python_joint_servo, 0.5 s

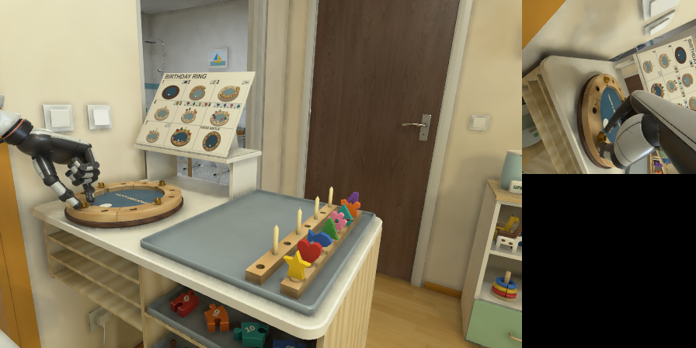R joints -61 15 109 -74 66 49, 457 384 63, 15 -45 -88, 95 31 1, 10, tips 21 44 177, 22 88 178, 9 62 101, -14 57 88, -31 57 81. Torso joints 387. Base. Camera 53 -385 326, 84 49 -24, 51 -86 4
arm.servo_j([-1.070, 0.269, 1.911, -1.293, 1.158, 0.857])
arm.gripper.move(0.010)
arm.move_thumb(0.021, 0.044, 0.177)
arm.move_index(0.022, 0.088, 0.178)
arm.move_middle(0.009, 0.062, 0.101)
arm.move_ring(-0.014, 0.057, 0.088)
arm.move_little(-0.031, 0.057, 0.081)
torso.move(0.387)
base.move(0.000, 0.000, 0.000)

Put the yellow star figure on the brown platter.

arm.servo_j([-0.996, 0.090, 2.010, -1.242, 1.141, 0.782])
arm.gripper.move(0.008)
arm.move_thumb(0.021, 0.045, 0.177)
arm.move_index(0.022, 0.087, 0.178)
arm.move_middle(0.009, 0.062, 0.105)
arm.move_ring(-0.014, 0.057, 0.094)
arm.move_little(-0.030, 0.055, 0.084)
